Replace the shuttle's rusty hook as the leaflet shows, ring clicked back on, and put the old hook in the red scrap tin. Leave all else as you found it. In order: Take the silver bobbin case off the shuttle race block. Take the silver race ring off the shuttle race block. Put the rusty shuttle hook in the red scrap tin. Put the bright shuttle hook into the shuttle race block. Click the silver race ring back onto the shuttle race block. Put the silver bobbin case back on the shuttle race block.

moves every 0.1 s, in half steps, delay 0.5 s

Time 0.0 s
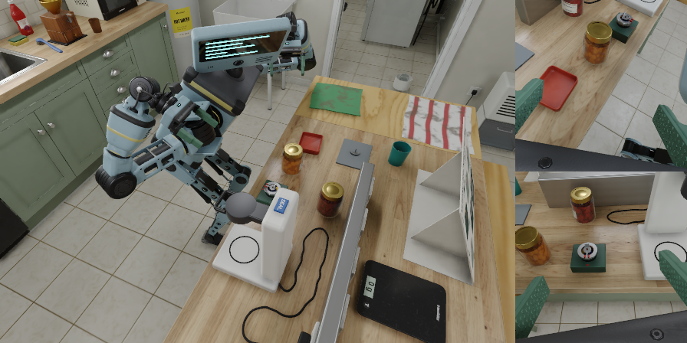C547 R462644419580554473476487404110e386678405 L526650519502560420400504500110e554674605

hold
B498498499
B494493496
B487486492
B481480489
B476474486
B472470484
B469468482
B468467481
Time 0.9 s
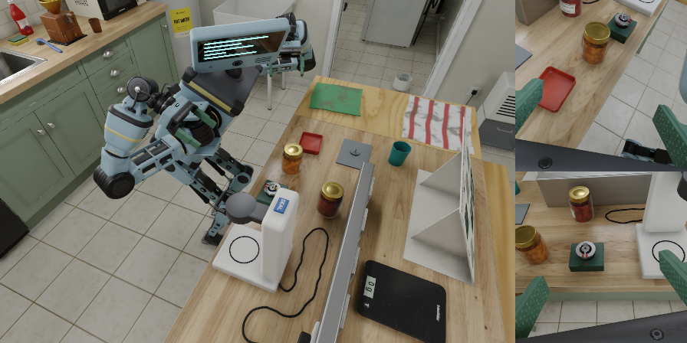C547 R459644418579554472475487404110e384678404 L524650517501560420400503501110e553674604

B469467481
B471469483
B474473485
B479477488
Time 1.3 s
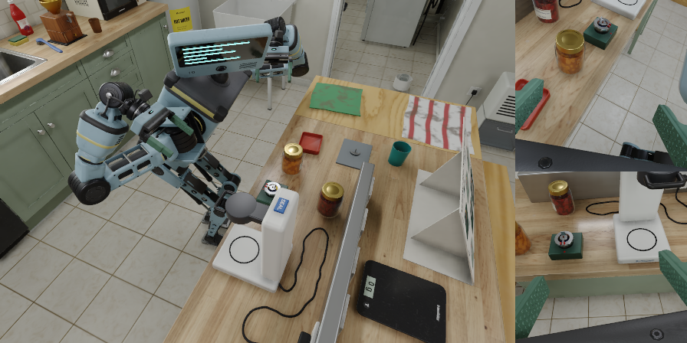C547 R441644408578554469471487405110e367678399 L510650504498560420400503505110e543674591

B484483491
B490490494
B496496497
B500496498
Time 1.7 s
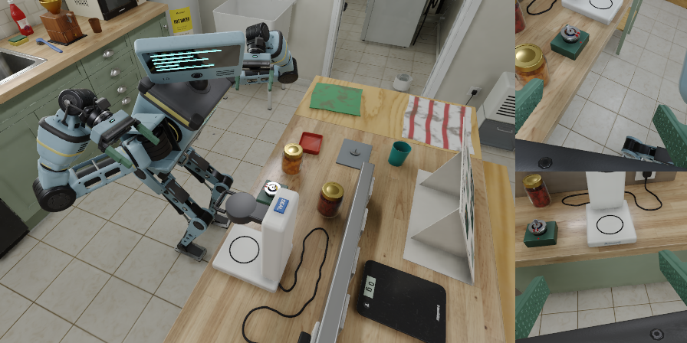C547 R417644397577554465466488407110e343678392 L491650490494560420401504511110e530674575

B501491495
B501484492
B501477489
B501472486
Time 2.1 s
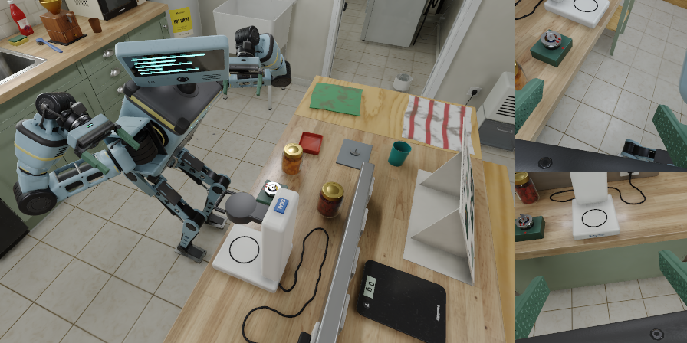C547 R406644393576554463463488408110e330678389 L482650483492560420401504513110e522674566

B501468484
B502466483
B502466483
B501466483
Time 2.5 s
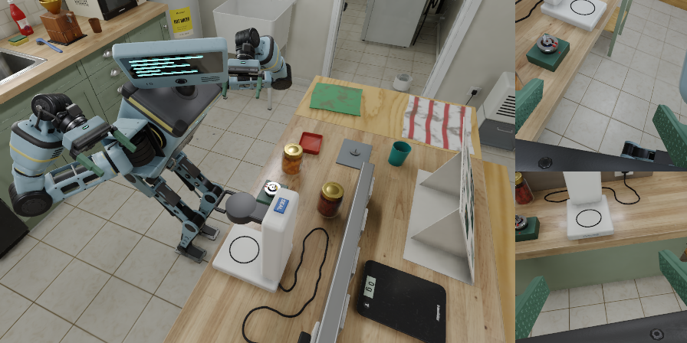C547 R404644389575554461462487408110e327678387 L481650478490560420401503515110e522674561

B501468484
B501471486
B501475488
B501480490
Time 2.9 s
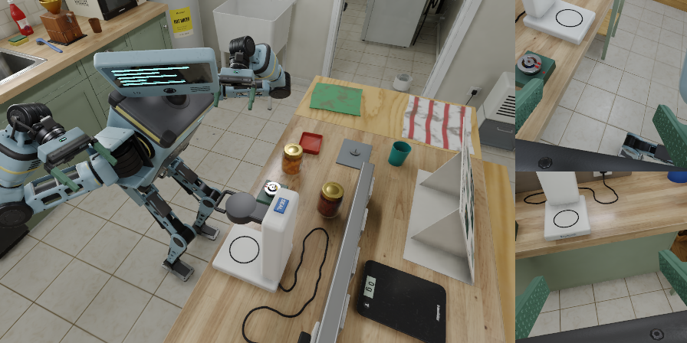C547 R393644375573554458457487410110e318678377 L475650460486560421402504520110e520674542

B501486492
B501493496
hold
hold
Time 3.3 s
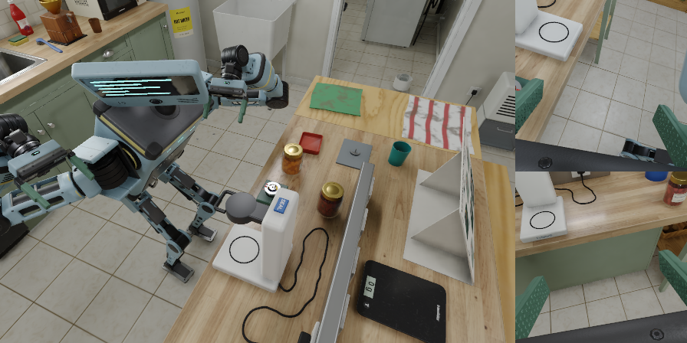C547 R382644363571554455453488412110e307678368 L468650444483560422403504524110e517674523

hold
hold
hold
hold
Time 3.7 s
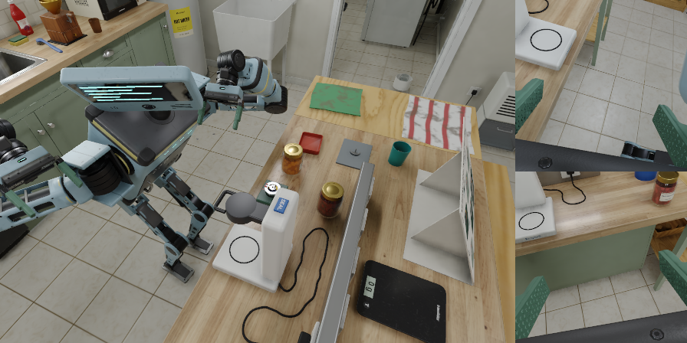C547 R378644358570554453452488413110e302678364 L466650437481560422404504526110e516674514

hold
L513508493508490506460
L529516485517478511460
L545524477523464515460
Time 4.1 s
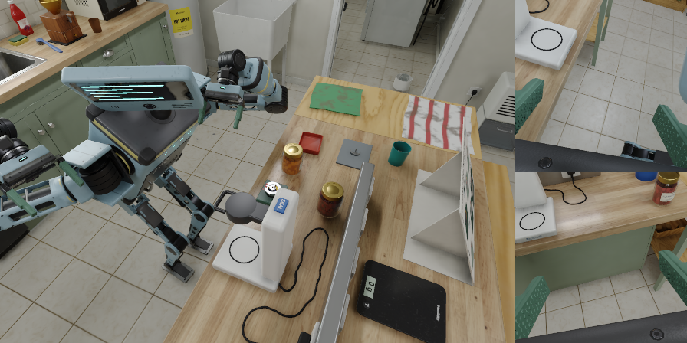C547 R379644358570554453452487413110e302678364 L466650438481560422403504526110e516674514

L555530471527452521460
L562534469530446520460
L563534467527444518472
L563536467525442517500e497464485
L564536469523442513500e493458490
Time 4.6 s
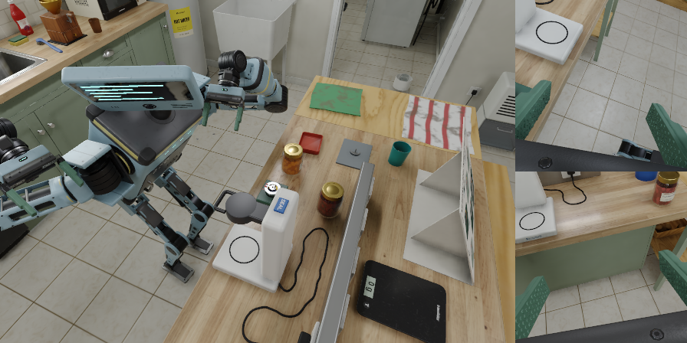C547 R379644358570554453452487413110e302678364 L469652436485564425402498518089e516673514

L564534469520440510500e490458480
L563534467518438509500e489456479
L563534467515436507500e487456477
L563534467513438503500e484454472
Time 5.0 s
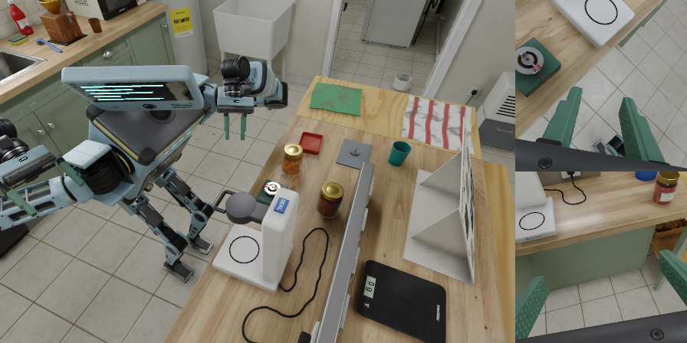C547 R379644358570554453452487413110e302678364 L482659429501577437404484478032e515667511

L562536469512446497500e482464461
L559540469514458491500
L547546475513474490500
L533548483512488491500
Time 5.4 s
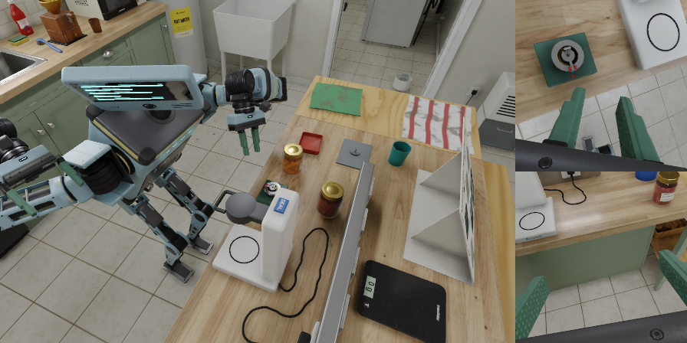C547 R379644358570554453452487413110e302678364 L496667423519587455425483436032e513658507

L520542490508496493500
L506530495
L501516498501500498500
hold
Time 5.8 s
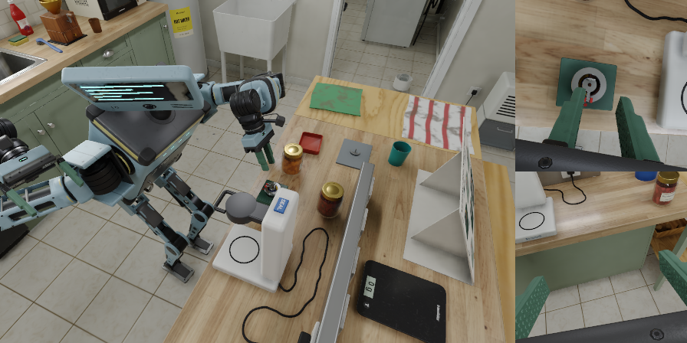C547 R379644358570554453452487413110e302678364 L509675416535591476457492410032e509651499

hold
hold
L500522503
L500544507502498501492
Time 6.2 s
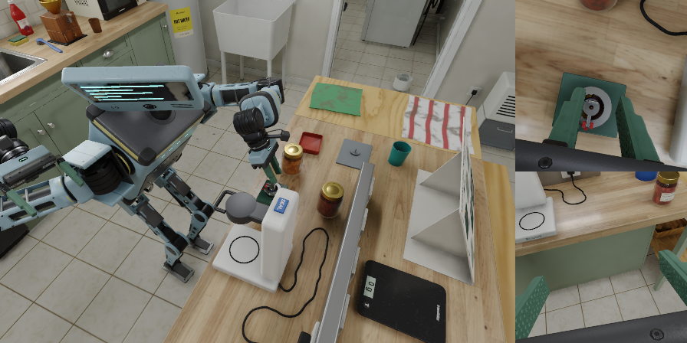C547 R379644358570554453452487413110e302678364 L514684413540590483462500407032e509654495

L501548506
L500540503
L500530500
L500518500
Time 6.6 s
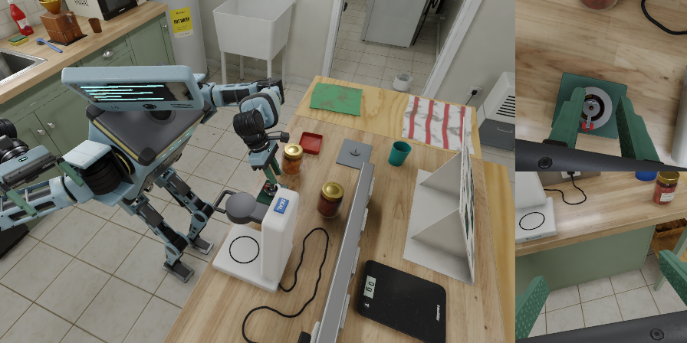C547 R379644358570554453452487413110e302678364 L514685413541590484462500407032e509654495

L500508500
hold
L500500500500500500476
hold
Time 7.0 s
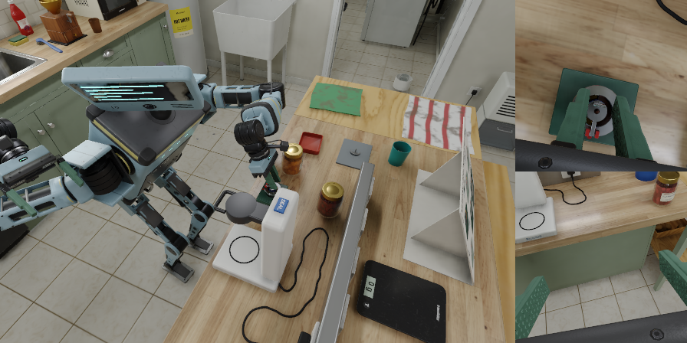C547 R379644358570554453452487413110e302678364 L514694414540590485463501407024e511659496

hold
hold
L500498500
L500488500
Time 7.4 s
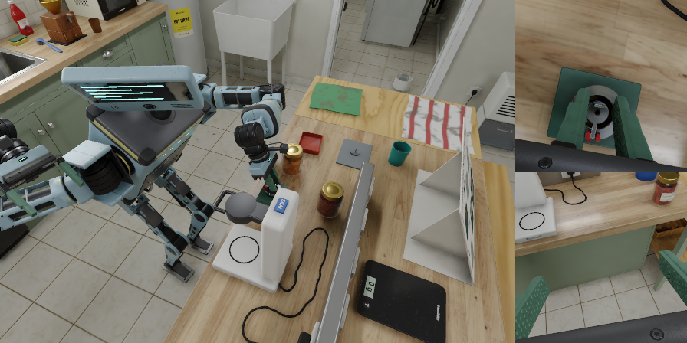C547 R379644358570554453452487413110e302678364 L514696414540590485463501407024e511661496

L500476500
L500468500
L500468500
L500478500
hold
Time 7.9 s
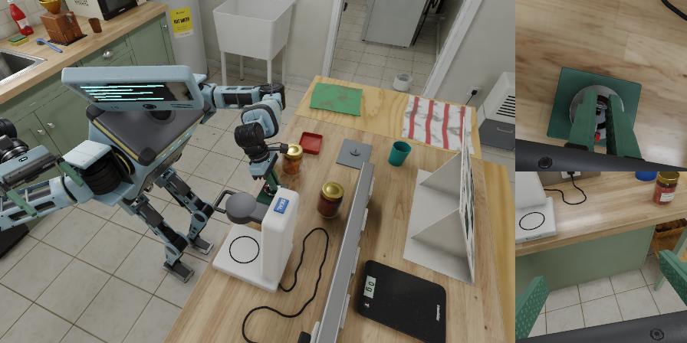C547 R379644358570554453452487413110e302678364 L514696414540590485463501407011e511661496

hold
hold
L517494498
L538488494
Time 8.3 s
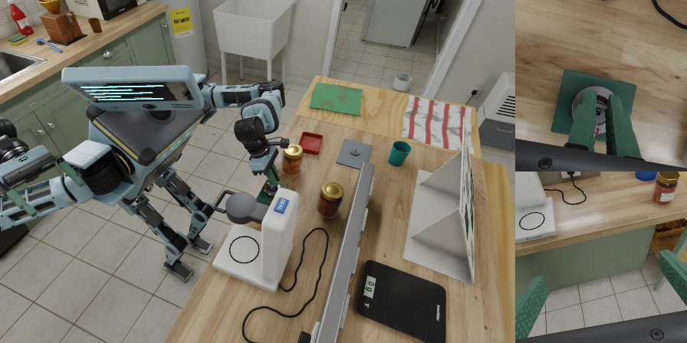C547 R379644358570554453452487413110e302678364 L514690414540590485463501407011e510658496

L563494490
L579508490498502499500
L574534492
L559556492
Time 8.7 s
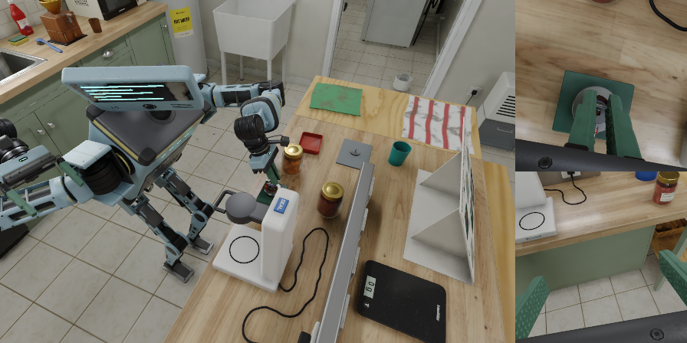C547 R379644358570554453452487413110e302678364 L515689414540590485463501407011e510657496

L534568496
L511564499
L500552500
L500538500e502510507
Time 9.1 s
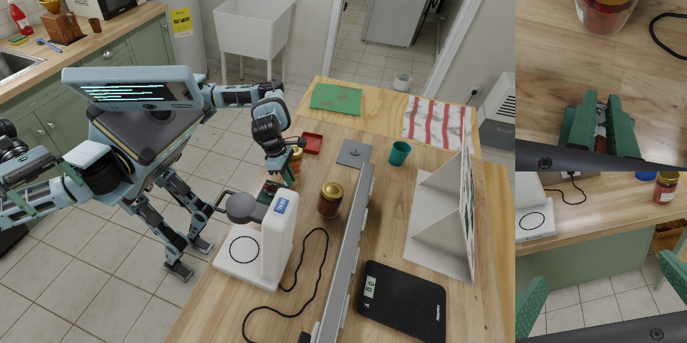C547 R379644358570554453452487413110e302678364 L527688413540590485463501407011e510658496

L500526500e502506501
L500516500500500500513
L499512502
hold
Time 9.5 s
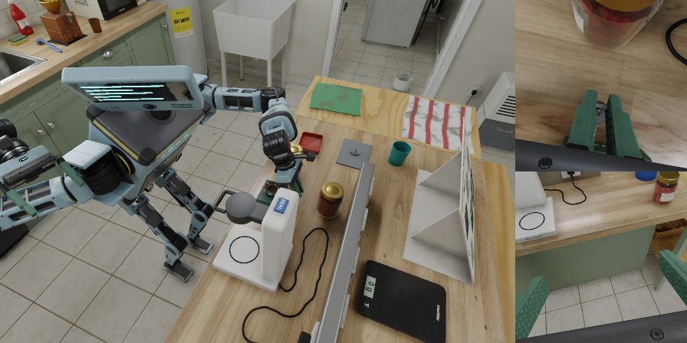C547 R379644358570554453452487413110e302678364 L535703412540590484463500407011e512665496

hold
hold
hold
L500476500
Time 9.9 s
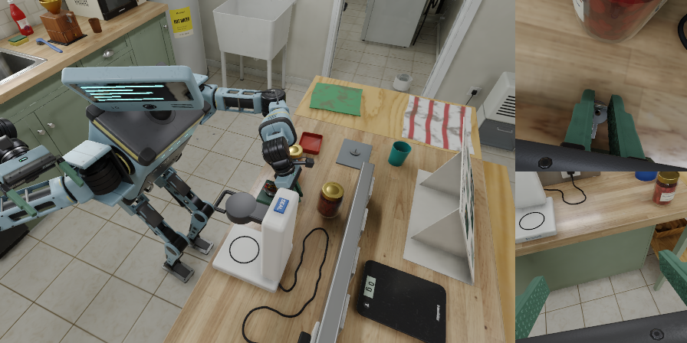C547 R379644358570554453452487413110e302678364 L535708412540590484463500407022e512668497

L498450499
L489426501500502500500
L476418505500504500540
L447436510500510500540
L420464512500516500540
L419486514502516501529
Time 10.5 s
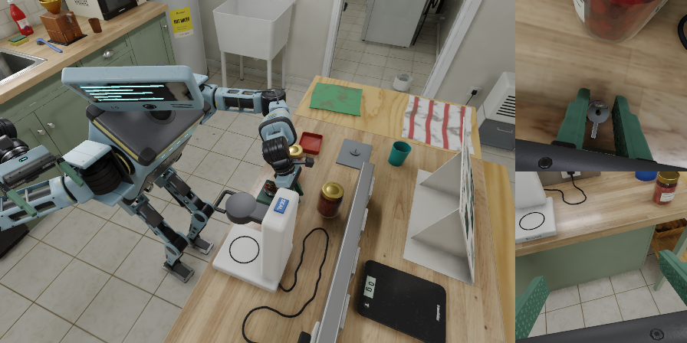C547 R379644358570554453452487413110e302678364 L535706412540590484462500407024e512667497

L431498510502512501500
L452510506500508500500
L472516504500506500500
L488512503
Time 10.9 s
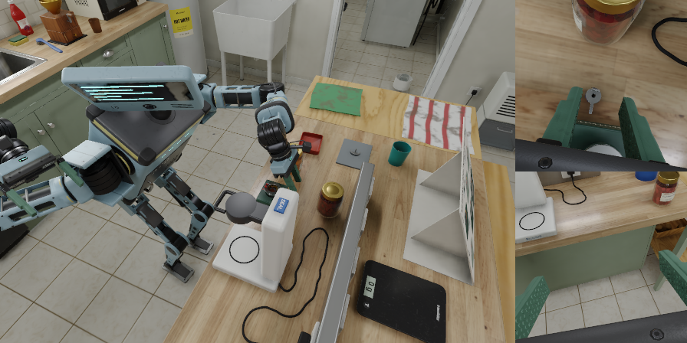C547 R379644358570554453452487413110e302678364 L531692412540590483460500408038e511659497

hold
hold
hold
L501518498
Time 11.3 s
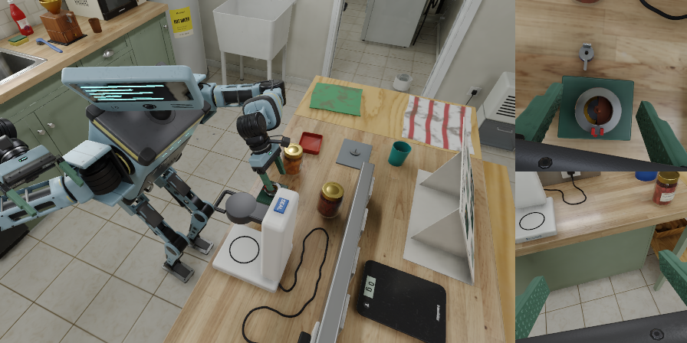C547 R379644358570554453452487413110e302678364 L514690415538590479450500413074e511659499

L501536498500500500496
L501540498
L500532500e504512505
L500524500e502506504
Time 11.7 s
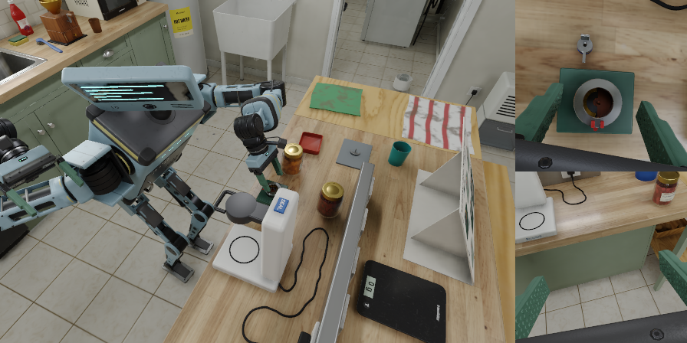C547 R379644358570554453452487413110e302678364 L512691415538590478449500414074e512659500

L500514500
L500506500
L500502500
L500500500502500501460
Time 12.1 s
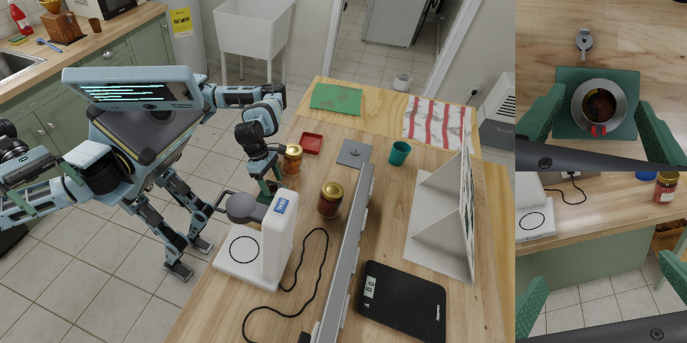C547 R379644358570554453452487413110e302678364 L513698415538590478449500414070e512663500

L500500500502500501460
L498500499500500500460
L500500500500500500490
L500498500500500500490
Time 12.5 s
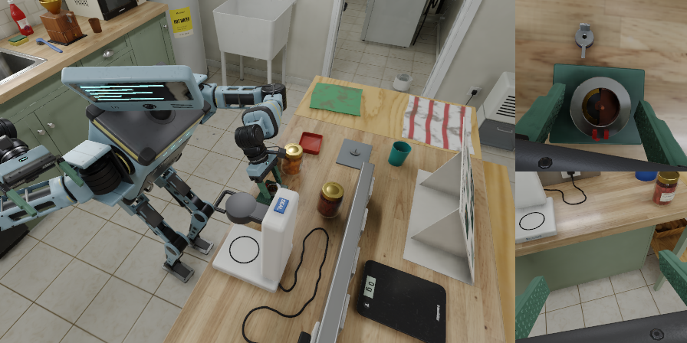C547 R379644358570554453452487413110e302678364 L513701415538590478449500414070e513664500

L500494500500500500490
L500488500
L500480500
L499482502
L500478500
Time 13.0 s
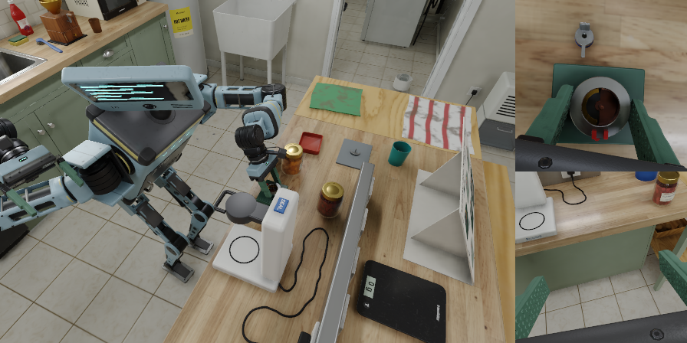C547 R379644358570554453452487413110e302678364 L512701415537590479449501414056e513664500

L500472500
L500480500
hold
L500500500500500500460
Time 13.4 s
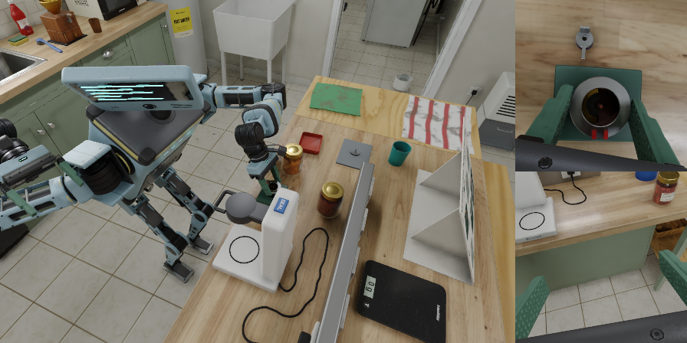C547 R379644358570554453452487413110e302678364 L512698415537590479449501414056e512663500

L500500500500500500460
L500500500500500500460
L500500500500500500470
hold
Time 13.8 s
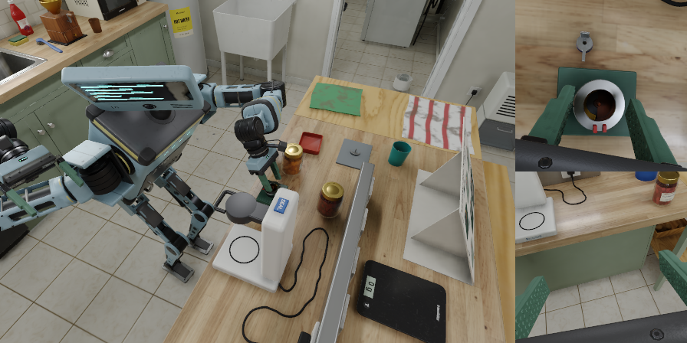C547 R379644358570554453452487413110e302678364 L512694415537590479449501414052e512660499

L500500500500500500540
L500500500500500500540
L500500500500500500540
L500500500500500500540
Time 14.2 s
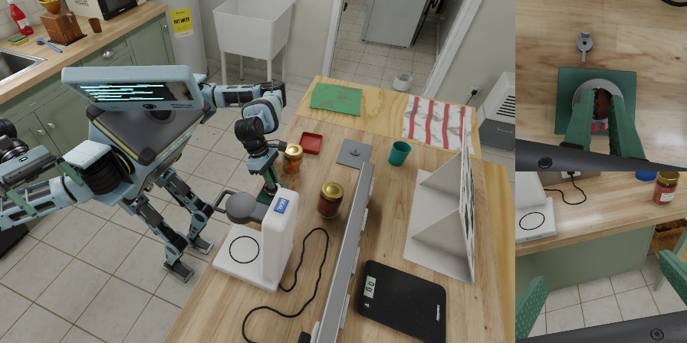C547 R379644358570554453452487413110e302678364 L512694415537590479449501414008e512660499

L500500500500500500535
hold
hold
hold
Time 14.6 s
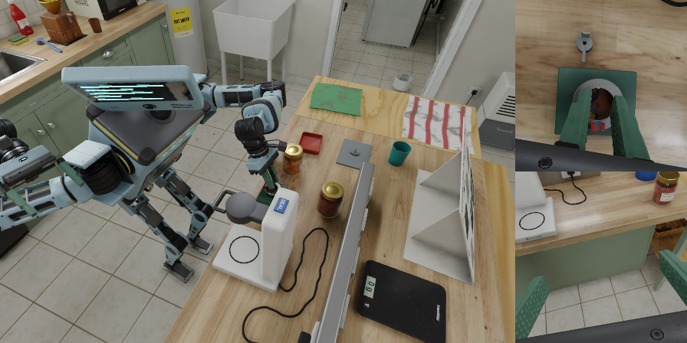C547 R379644358570554453452487413110e302678364 L512694415537590479449501414028e512660499

hold
L500510500
L500524500
L500528500
